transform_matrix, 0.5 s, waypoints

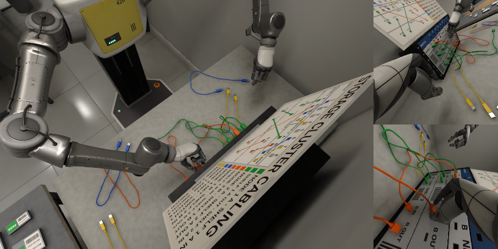R 747 -96 160, 66 5 -75, -2 100 5, 12, tips 15 31 134, 17 71 135, 7 46 76, -11 43 69. L 624 348 192, 13 -21 -97, -66 71 -25, 11, tips 15 -31 134, 16 -70 135, 7 -47 80, -11 -43 71. Base. Camera 830 -220 941, -29 24 -93, 65 76 -1
right matrix: -0.751 -0.020 0.660 0.747 0.017 0.999 0.050 -0.096 -0.660 0.049 -0.750 0.160; gripper: 0.012; thumb: 0.015 0.031 0.134; index: 0.017 0.071 0.135; middle: 0.007 0.046 0.076; ring: -0.011 0.043 0.069
left matrix: -0.738 -0.662 0.135 0.624 -0.674 0.708 -0.210 0.348 0.044 -0.246 -0.968 0.192; gripper: 0.011; thumb: 0.015 -0.031 0.134; index: 0.016 -0.070 0.135; middle: 0.007 -0.047 0.080; ring: -0.011 -0.043 0.071
base: 0.000 0.000 0.000

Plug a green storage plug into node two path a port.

right matrix: -0.717 0.228 0.659 0.677 0.198 0.973 -0.121 -0.116 -0.669 0.044 -0.742 0.187; gripper: 0.011; thumb: 0.016 0.031 0.134; index: 0.017 0.070 0.135; middle: 0.006 0.048 0.080; ring: -0.011 0.043 0.071
left matrix: -0.738 -0.662 0.135 0.623 -0.674 0.708 -0.210 0.348 0.043 -0.246 -0.968 0.193; gripper: 0.012; index: 0.016 -0.070 0.136; middle: 0.007 -0.047 0.079
